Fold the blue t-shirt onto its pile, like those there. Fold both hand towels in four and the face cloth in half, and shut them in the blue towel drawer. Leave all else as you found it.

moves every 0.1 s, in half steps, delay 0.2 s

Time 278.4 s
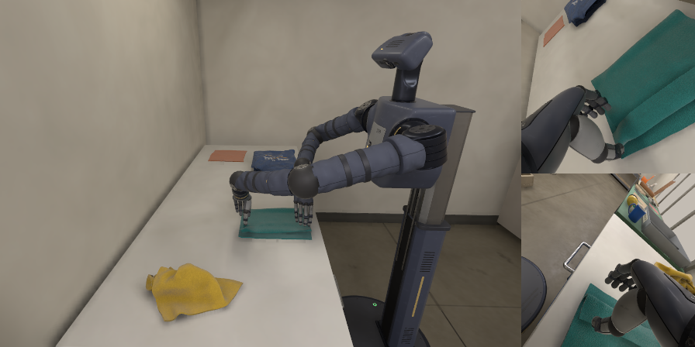C522 R547654508499600491496491401060t515509624i521584626m504584625r487585621l472587609e571593610 L486654510500600491496491400060t515491624i521416625m504416625r487415622l473413609e530579433

hold
hold
R493504505494500499500 L512504504494500499500
R486508510488500500500 L525510508488500500500e494484513
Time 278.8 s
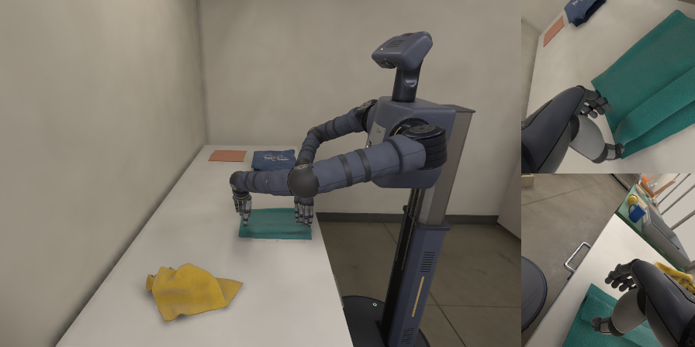C522 R548654508499600491496491401060t515509624i521584626m504584625r487585621l472587609e571593610 L486654510500600491496491400060t515491624i521416625m504416625r487415622l473413609e530579433

R484512514486498502500 L530512513484500501500
R484512514486498502500 L528510513484500501500
R482512511484500500500 L529510511484500500500
R482512509486500500500 L527512508486500500500
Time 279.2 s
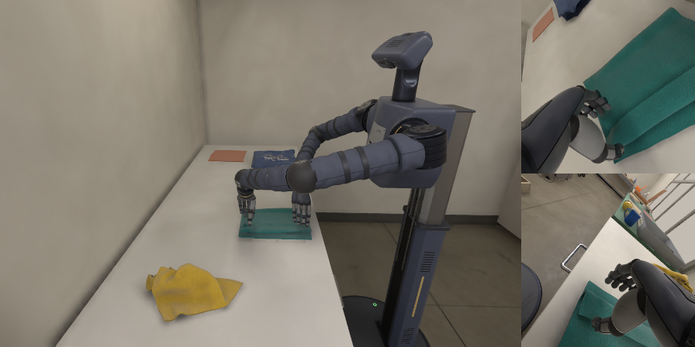C522 R545656510499598481497481402060t515509624i521584626m504584625r487585621l472587609e574593613 L492656512499598481496481402060t515491624i521416625m504416625r487415622l473413609e529576437

R489516506492500501500 L515516504492500501500
R495520503 L508522503
R500524500e499506496 L502524500
R501522496e497506493 L501522496
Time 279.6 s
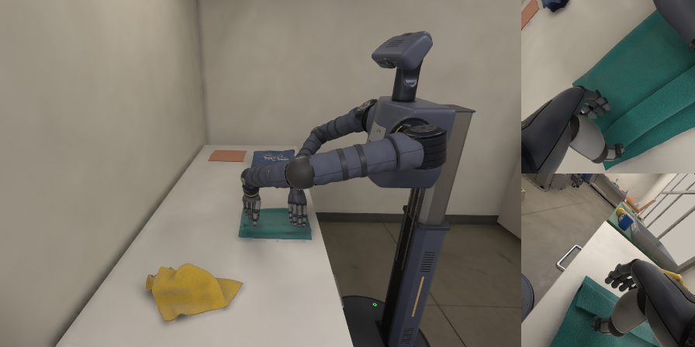C522 R542659512499597475497475403060t515509624i521584626m504584625r487585621l472587609e576594613 L495659513499597474496474403060t515491624i521416625m504416625r487415622l473413609e529576440

R500514486e491508491 L498514486
R500506476 L498506475
R499500469 L499500469
R499498467 L499498467
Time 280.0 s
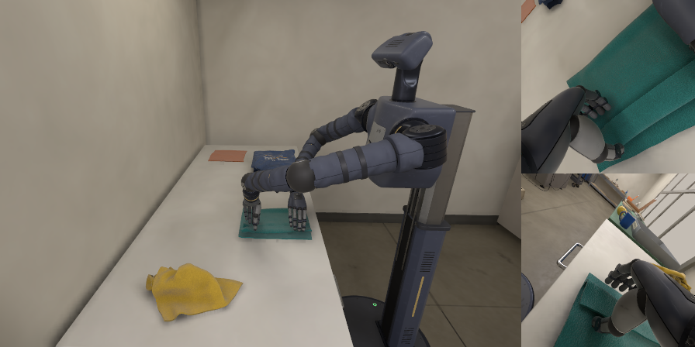C522 R542663509499597475497475403060t515509624i521584626m504584625r487585621l472587609e574596611 L495663511499597474496474403060t515491624i521415625m504416625r487415622l473413609e530578438

R499500467 L499500467e498490475
R499500467 L499500469
R499500469 L499500469
R499500469 L499500467
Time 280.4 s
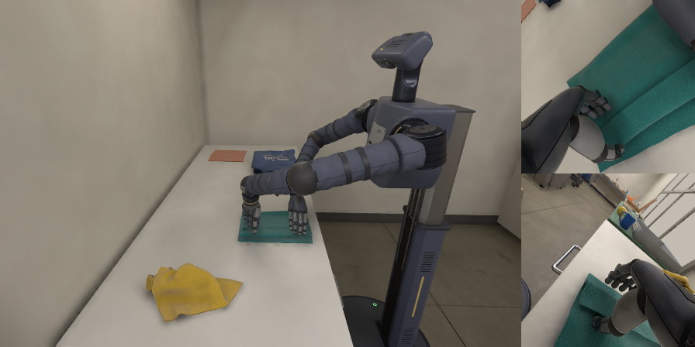C522 R542663502499597475497475403060t515509624i521584626m504584625r487585621l472587609e571598606 L495663504499597475496475403060t515491624i521415625m504416625r487415622l473413609e530576432

R499500467 L499500467
R499500469t499500501 L497500467
R501500470 L499500469
R501500470 L499500469
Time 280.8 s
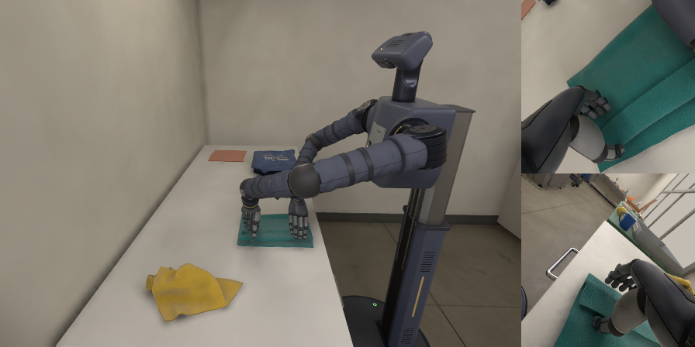C522 R541663495499597475497475403061t515509624i521584626m504584625r487585621l472587609e568601602 L495663497499597475496475403060t515491624i521415625m504416625r487415622l473413609e530576426

R499500469t500501500 L499500469
R499500469 L499500467
R499500467 L499502467
R499498467t500501499 L499500469
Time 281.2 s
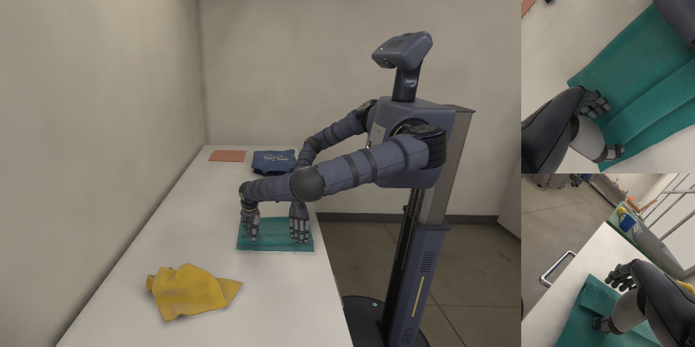C522 R541663489499597475497475403060t514509625i521584626m504584625r487585621l472587609e565603597 L494663490499597475496475403060t515491624i521415625m504416625r487415622l473413609e531576421

R500490476 L500490476
R499482482t501501499 L499480480e499478484
R499476482t501500500 L499476484e498476486
R501474482t500499500 L500476484e500482484
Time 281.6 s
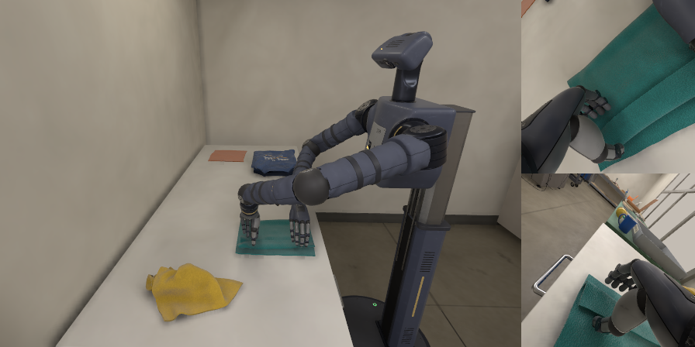C522 R541661483499597475497475403059t515510624i521584626m504584625r487585621l472587609e563605593 L494661485499597475496475403060t515491624i521415625m504416625r487415622l473413609e532574416

R501474482 L500476484e503488482
R499476484 L499476482
R499476484 L499476482
R500478484 L500476484
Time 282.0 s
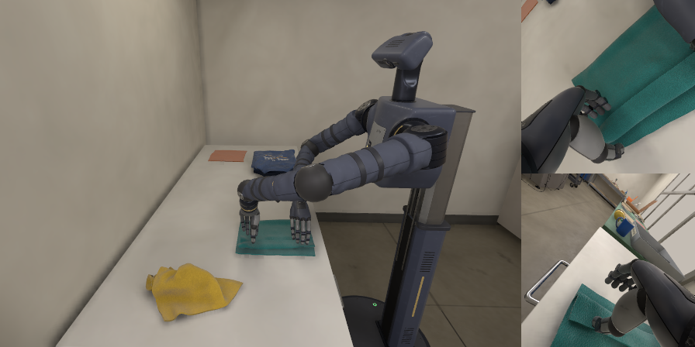C522 R541655479499597475497475403060t515509624i521584626m504584625r487585621l472587609e561604591 L494656481499597475496475403060t515491624i521415625m504416625r487415622l473413609e533571412

R502486490 L499486492
L500496498
L500500500
hold
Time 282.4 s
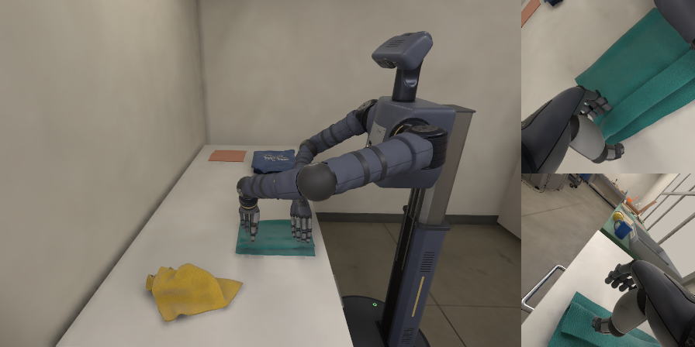C522 R541652477499597475497475403060t515509624i521584626m504584625r487585621l472587609e559604589 L494652479499597475496475403060t515491624i521415625m504416625r487415622l473413609e533569410

hold
hold
R501502506504502501500t500509500i500493500m500492500r500492500l500492500 L497502504504500501500t500490500i500509500m500508500r500508500l500510500
R500502512508502499500t500513500i500489500m500488500r500488500l500488500 L496502510508500499500t500487500i500512500m500512500r500512500l500513500
R502502514508500499500t500512500i500489500m500488500r500488500l500489500 L496502512510500500500t500487500i500512500m500512500r500512500l500513500
